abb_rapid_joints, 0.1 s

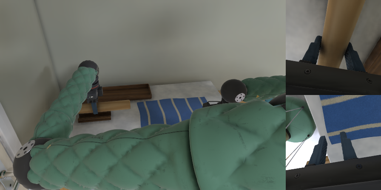R joints 56 28 -86 120 -123 94 7, 527 38 66, 0 0 -100, 99 -13 0, 28. L joints 44 53 -46 80 64 -89 -79, 830 542 64, 0 0 -100, 99 -11 0, 45. Torso joints 846. Base. Camera -28 496 714, 80 -18 -57, -23 -97 -2
T_ROB_R: MoveAbsJ [56.3,28.1,-86.0,120.3,-122.6,94.1,7.1], vmax, fine, tool0;
T_ROB_R: g_MoveTo 28.0;
T_ROB_L: MoveAbsJ [44.2,52.7,-46.4,80.3,63.7,-88.9,-79.0], vmax, fine, tool0;
T_ROB_L: g_MoveTo 45.4;
Set_torso [845.7];
Set_base [0.0,0.0,0.0];

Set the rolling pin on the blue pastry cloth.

T_ROB_R: MoveAbsJ [56.2,28.1,-86.0,120.2,-122.7,94.0,7.1], vmax, fine, tool0;
T_ROB_L: MoveAbsJ [43.5,53.1,-47.0,86.5,64.0,-90.5,-73.5], vmax, fine, tool0;
T_ROB_L: g_MoveTo 35.6;
Set_torso [846.6];
Set_base [0.0,0.1,0.0];
